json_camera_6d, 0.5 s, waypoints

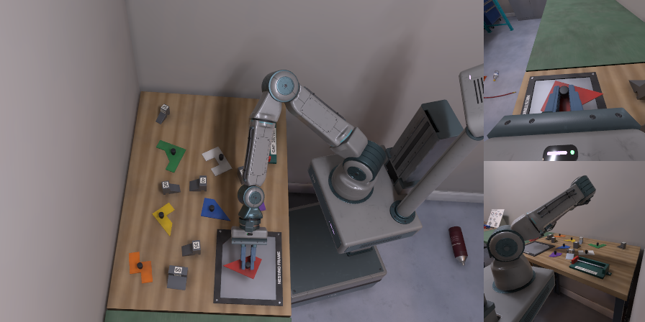R 18 331 1540, -4 99 9, -100 -4 -6, 17. Base. Camera 1581, 8 -49 -87
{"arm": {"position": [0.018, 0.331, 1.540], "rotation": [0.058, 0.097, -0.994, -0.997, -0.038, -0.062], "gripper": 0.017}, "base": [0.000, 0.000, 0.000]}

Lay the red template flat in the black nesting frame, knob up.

{"arm": {"position": [0.077, 0.380, 1.532], "rotation": [0.257, 0.075, -0.964, -0.937, 0.263, -0.229], "gripper": 0.000}, "base": [0.000, 0.000, 0.000]}
